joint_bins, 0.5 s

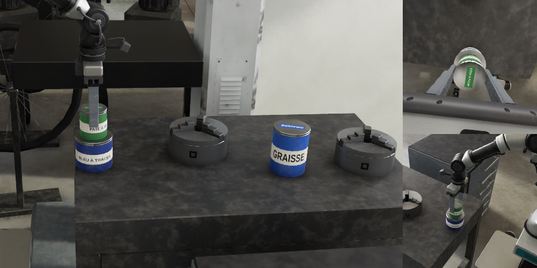R joints -16 20 2 107 -1 53 18, 455 138 147, 0 0 -100, 0 -100 0, 71. Torso joints 246. Camera 417 -1531 900, 18 88 -43, 98 -17 6

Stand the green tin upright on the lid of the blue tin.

128 128 128 128 128 128 128 200 128
